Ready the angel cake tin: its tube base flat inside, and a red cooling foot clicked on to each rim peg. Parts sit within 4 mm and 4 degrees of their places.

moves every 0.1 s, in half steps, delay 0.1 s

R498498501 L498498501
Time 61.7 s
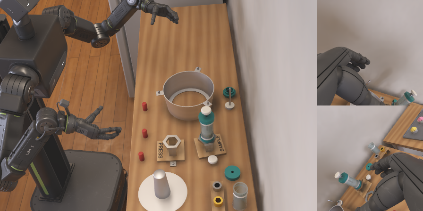C546 R431773498569524568560534427081t513490603i518589604m503590605r489590602l476588586e332806470 L477776632512517402401502488081t513510603i518411604m503411605r489410602l476412586e394823679

hold
Li501500500r500509501l500502501
Lm501500500r500536496l502520506
Li502500500m502500500r502553473l505545497
Lr502542457l506551473
Lr502518463l503530461
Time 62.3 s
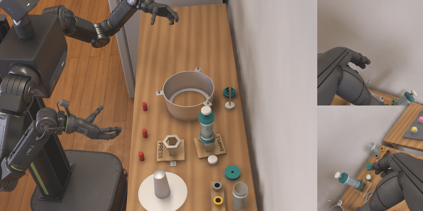C546 R431773498569524568560534427081t513490603i518589604m503590605r489590602l476588586e332806470 L477776632512517402401502488081t513510603i519411604m505411605r490459586l480448588e395823679

Ll502509470
Ll500500489
Lr500500498l501500498
L497500499r500500498l500500498
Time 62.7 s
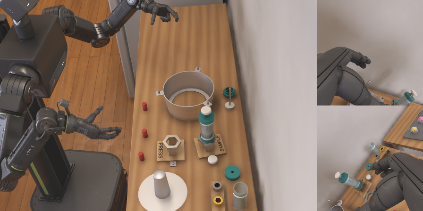C546 R431773498569524568560534427081t513490603i518589604m503590605r489590602l476588586e332806470 L477776632512517402401502488081t513511603i520411604m505411605r491467558l482468553e395823679

L498496488502502499500
L499492468505506496500r500500498
L500488444511510494500l500499499
L497484418515514490500
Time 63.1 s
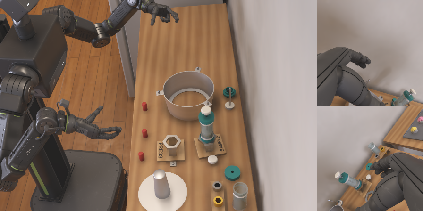C546 R431773498569524568560534427081t513490603i518589604m503590605r489590602l476588586e332806470 L477776629510518402401503490081t513511603i520411604m505411605r491467556l482468551e395822678

L493480396518518487500e550474492
L485478375524522484500e561466492
L476480359529526480500e569458489
L466484348534528476500e574448487
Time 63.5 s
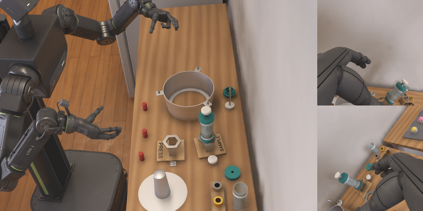C546 R431773498569524568559534427081t513490603i518589604m503590605r489590602l476588586e332806470 L476773612502529404401511502081t513511603i520411604m505411605r491467556l482467550e403819677

L454490344538530471500e576440486
L442502347543530467500e577430488
L432516355547530465500e574422491
L427530369550528462500e569414491
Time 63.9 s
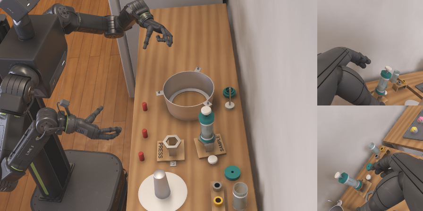C546 R431773498569524568559534427081t513490603i518589604m503590605r489590602l476588586e332806470 L467774583492553416407526525081t513511603i520411604m505411605r491467556l482467550e419807674

L426546389551526459500e562408494
L430562411553526459500e554404496
L435574437553524459500e546402502
L445582463551522459500e536402505
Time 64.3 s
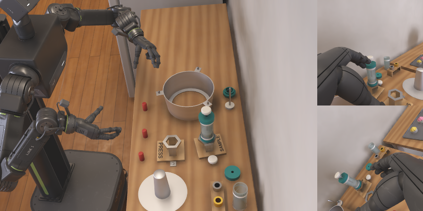C546 R431773498569524568559534427081t513490603i518589604m503590605r489590602l476588586e332806470 L457782568495575433417535545081t513511603i520411604m505411605r491467556l482467550e426795673

L456588487550518462500e528402506
L466588506547516465500e519408510
L477582524544514470500e512414508
L486576537541510474500e506420515
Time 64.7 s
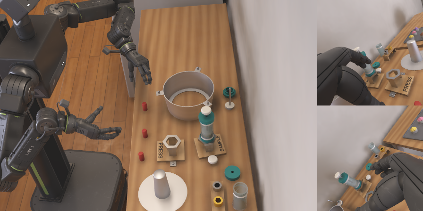C546 R431773498569524568560534427081t513490603i518589604m503590605r489590602l476588586e332806470 L450799566509591459432536564081t513511603i520411604m505411605r491467556l482467550e432776675

L492568546536508478500e501428513
L497558548531506480500e498434511
L499548548526506484500e495442508
L499538543521504488500e494456507
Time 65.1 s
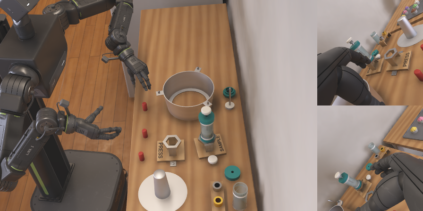C546 R431773498569524568560534427081t513490603i518589604m503590605r489590602l476588586e332806470 L450810574520595476439531573081t513511603i520411604m505411605r491467556l482467550e432765677

L500526534516502492500e495468504
L498516524513502495500e497480503
L499508515e498488501
L498502507504500499500e500494500
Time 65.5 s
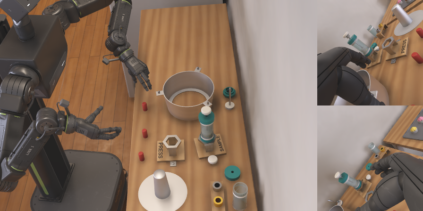C546 R431773498569524568560534427081t513490603i518589604m503590605r489590602l476588586e332806470 L450813579523596483442528576081t513511603i520411604m505411605r491467556l482467550e431762678

Le501496502
hold
hold
hold
hold
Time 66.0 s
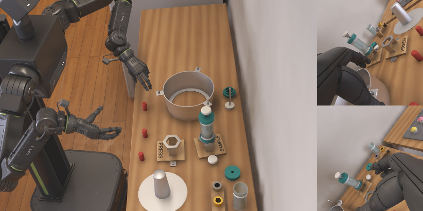C546 R431773498569524568560534427081t513490603i518589604m503590605r489590602l476588586e332806470 L450813579524596484442527576081t513511603i520411604m505411605r491467556l482467550e431761678

hold
hold
L497498503
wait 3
R518508502491496499500t500501500i500499500m500499500r500499500l500499500 L498514501t500499500i500503501m500501500
R539518500480490499500t500505501i500495501m500495500r500495500l500497502 L498530501t500494501i500509501m500507500
R562528500470484501500i500494501 L498542501t500489501i500514501m500512500
R577534499464480501500t500504501m500495500r500495500 L498546501t500485501i500512500m500512500
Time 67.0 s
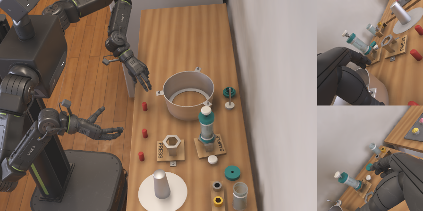C546 R433774498568527569561531427081t513492604i518587605m503588605r489588602l476586586e333805469 L450815579524596484442527576081t513508604i520415605m505413605r491467556l482467550e431762678

R587540497460478500500t500506501i500497500m500499500l500497501 L497546503t500487500i500510500m500512500
R592544495457478499500t500513502i500495501m500498500 L497546503t500489500i500504500m500512500
R591546493457478499500t500500499i500501500 L499542503t500494500i500504500m500505500e501526497
R586544489457478499500t500496499i500502500 L498540501t500496500i500504500m500504500e502522495
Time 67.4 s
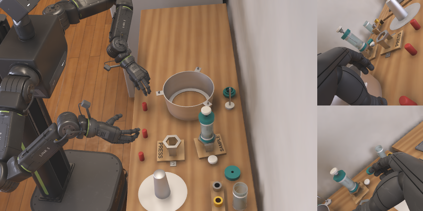C546 R447781498559541569570516431070t513500605i518581606m503584605r490583602l476583588e340793462 L450823579524596484441527576050t513492604i520429606m505429605r491467556l482467550e431768678

R579542487457480499500 L498536501t500495500i500502500
R572540488457478499500 L496532501t501483497i499507499m500509498r500499498l501500498
R566538488455478500500 L496522501t500497500i500503500m500502500r500499500l501500500
R560534488455478500500 Lt500505500i501500500m500499500
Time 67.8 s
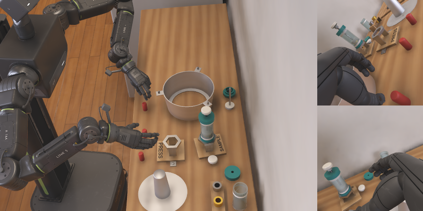C546 R462790495549559563580498440074t513496604i518583606m503583605r490583602l476583588e354790461 L450830579524596484441527576031t513480604i519435605m505437604r492466555l482467549e431772677

R549530488455478500500 Lt499509501m500496501r500500501
R542528486457476499500 Li500498500
R531526486457476499500 L499498503
R525522486457476499500
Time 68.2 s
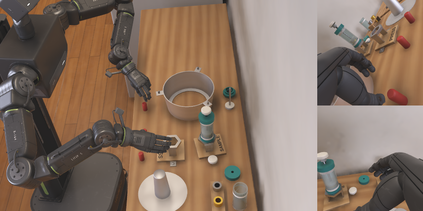C546 R470795493542573554586486451074t513496604i518583606m503583605r490583602l476583588e361792463 L450831579524596484442527576041t513487604i520434605m505433605r492466556l483467550e431773677

R518518485457478499500
R511516483457478499500
R506516481457478499500
R499514481457478499500
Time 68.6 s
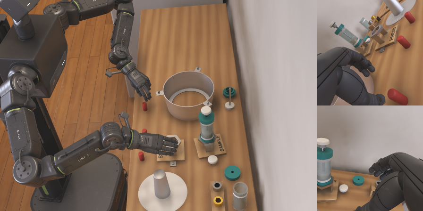C546 R473800489536585538592475470074t513496604i518583606m503583605r490583602l476583588e366791464 L450831579524596484442527576042t512488604i520433605m505433605r492466556l483467550e431773677

R495514481458478501500
R490510480458478501500
R488510481458476501500
R487508482459476499500
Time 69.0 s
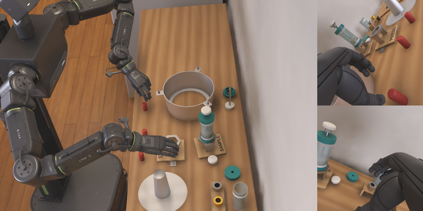C546 R473803485531593520595470489074t513496604i518583606m503583605r490583602l476583588e366789463 L450831579524596484442527576042t512488604i520433605m505433605r492466556l483467550e431773677

R487508483459476499500
R488510485460478500500
R489510487458478501500
R489510487460478500500
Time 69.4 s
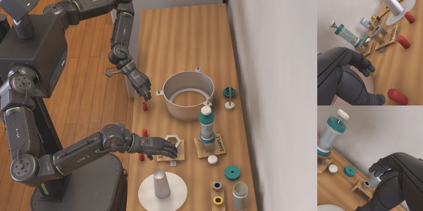C546 R471805482530595502595470509074t513496604i518583606m503583605r490583602l476583588e365787462 L450831579524596484442527576042t512488604i520433605m505433605r492466556l483467550e431773677

R487514483466482500500
R485520478474486499500
R483534472483492500500
R483542472
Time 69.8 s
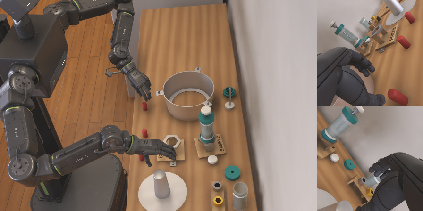C546 R469807478531594488593473524074t513496604i518583606m503583605r490583602l476583588e363786461 L450831579524596484442527576042t512488604i520433605m505433605r492466556l483467550e431773677

R487534482
hold
hold
hold
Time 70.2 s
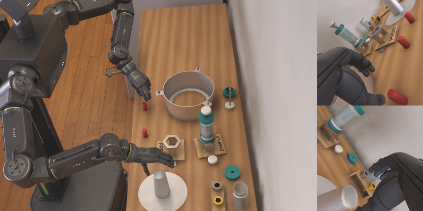C546 R467813475531594485593474526074t513496604i518583606m503583605r490583602l476583588e360786461 L450831579524596484442527576042t512488604i520433605m505433605r492466556l483467550e431773677

hold
hold
hold
R497496503
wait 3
R494514507t500502500i500498500m500498500r500498500l500499501 L495518504t500498500i500502500m500502500
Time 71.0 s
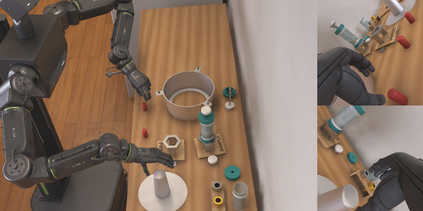C546 R467813475531594485593474526074t513496604i518583606m503583605r490583602l476583588e360786461 L450831579524596484442527576042t512488604i520433605m505433605r492466556l483467550e431773677

R492530507t500506501r500495500l500496502 L491536505t500493499i500503499m500503499r500500499
R490546508t501520501i500491501m500495500r500495500 L489550506t500497500i500502500m500502500r500501500
R491550505t500504500i500497500l501496502 L491554505t500498500i500501500m500501500r500501500
R493552505i500498499m500496500r500498500 L495550504t501484497i499508499m500508498r500500499l500500499
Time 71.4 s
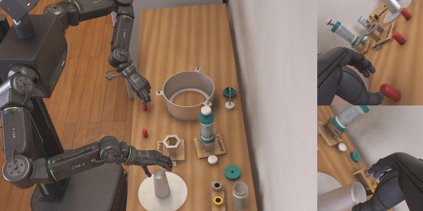C546 R466818475531594485593474526057t513508606i518577606m503579605r490578602l476579590e359787461 L449837580524596484441527576035t513484604i520436605m505436605r492467556l482467550e431776677

R495548504t500504499i500498500m500497500 L497542503t500499500i500502500m500502500r500499500l500501500e498526494
R497540503t501522497i500489500m500493499 L499526503t500495500i500503500m500503500e500512496
R496534501t500497500i500500499m500499500 Lt500506501i501499500m500499501l500500501
R498520501t500489500i500504499m500502500 L496504501
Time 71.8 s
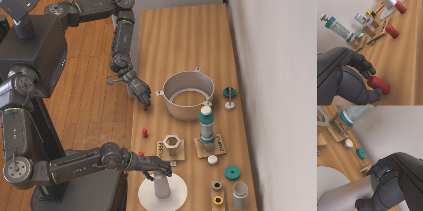C546 R466826476531594485593474526044t513516604i518571606m503573605r490577602l477577591e358790461 L449843580524596484441527576025t513478604i520440605m505440605r492466556l482468550e430781676

Rt500484500 Li500499500
Rt500494499
hold
hold
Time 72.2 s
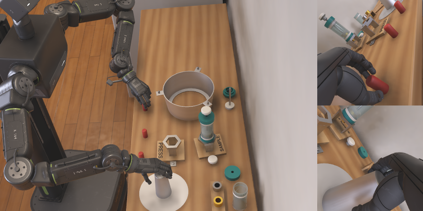C546 R466828476531594485593474526062t513502604i518576605m503576605r490577602l477577591e358790462 L448844580524596484442527576030t513481604i520439605m505439605r492466556l482467550e430781676

hold
R501498504t500507500i500494500m500495500r500495500l500495501 L501498502t500496500i500504500m500505500
R505498502 L503496501
R505498502t500507500i500494500m500495500r500495500l500494500 Lt500496500m500505500
Rt500506500i500494500m500495500r500495500l500496500 Lt500497500i500503500m500505500
Rt500505500i500494500m500495500r500495500l500496500 Lt500497500i500503500m500505500
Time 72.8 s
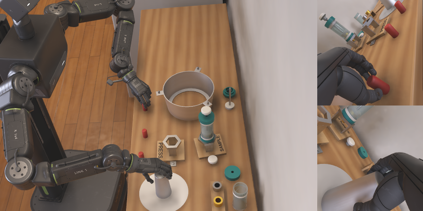C546 R467828476531594485593474526048t513509604i518570605m503571605r490571602l477570592e359791462 L449843580524596484442527576021t513477604i520443605m505445605r492466556l482467550e430781676

Rt500504500i500495500m500495500r500495500l500495500 L498500501t500497500i500503500m500505500
Rt500502500i500499500m500501500r500494500 Lt499501500i500503500m500503500
R498500501t500507500i500498500m500499500 Li500504500m500500499
Rt500512499i500495500
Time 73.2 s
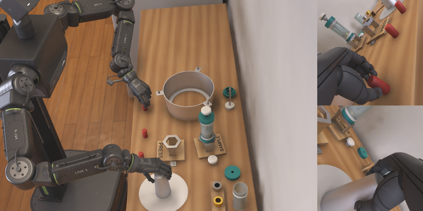C546 R467828476531594485593474526044t513511604i518567605m503569605r490564602l477565592e359791462 L449843580524596484442527576017t513477604i520446605m505449606r492466556l482467550e430781676

Rt501513498i500494499m500497499 Lt500499500i500499500m500501500
Rt501513498i500492499m500495499r500498500l500499500 Lt501493499i500500499m500504500r500500499l500500499
Rm500494499l500498500 L499500503t501489497i499503499m500506498r500500497l500500498
Rr500497499 Lt501487496i499506498m500507497l501500498
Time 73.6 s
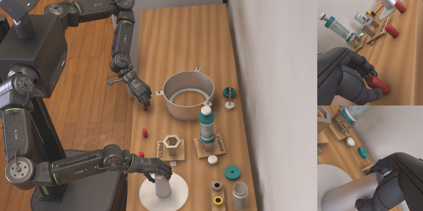C546 R467828476531594485593474526042t513514604i518567605m503569605r490564602l477565592e359791462 L449843580524596484442527576016t513477604i520447605m505449605r492466555l482467550e430781676

Lt501489497l501500498
R495482504 L499486503t501489497r500500498l501500498
R491452505 L498460505r500500498
R489418515500498500500 L502444516500496500500i499505499r500500498l500500498
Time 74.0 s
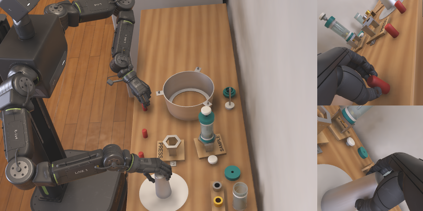C546 R467827476530594485593474526041t513513604i518566605m503568605r489562602l477563592e358790462 L449842580524596484442527576014t513475604i520448605m506450605r492466552l483467547e430780677

R487394533500492500500 L511442534501488502500r500500498l500500498
R485380551500488500500 L523452555501478502500e482462537
R484376564500486500500 L537462574501468504500i499506498r500500498l500500498e475464542
R486380576500486500500 L541470581503464503500
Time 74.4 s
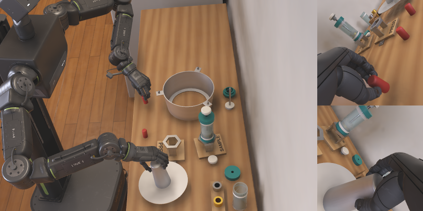C546 R465813480531594486592474529040t513513604i518566605m503567605r489562602l477563592e359786460 L451834584524596486437527573013t513475604i520447605m506451605r492466550l482467545e429775680

R493388588500488500500e550486507 L541476581504466505500
R500404603500486500500e568496517 L536480572503470503500r500499499l500499499
R510422616501486502500e585504526 L530482561503474503500
R518442626499484503500 L521486545503480501500
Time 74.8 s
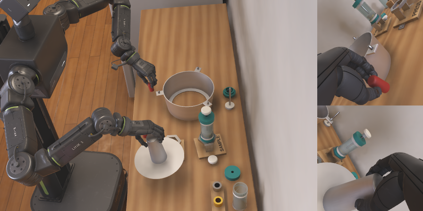C546 R464794493532594488590474536040t513513604i518566605m503567605r489562602l477563592e365783461 L458830597524597492424524560013t513475604i520448605m506451605r492466548l482467544e423770688

R524460632498482501500e602502543
R530474636500482500500e594482539 L504496511r499499499l500499499
R533486637500482500500e592478544
R535492637500484500500e592472551
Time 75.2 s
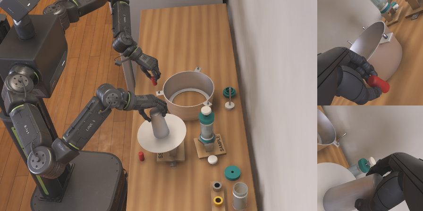C546 R469787518531594491586476545040t513513604i518566605m503567605r489562602l477563592e385782469 L461829603524597495419523553013t513475604i520448605m506451605r492465547l482465543e421769690

R535496637500484500500e590474558
R537498636500484500500e587484565
R538500635500480500500e587490578
R542504634500480500500e581496583
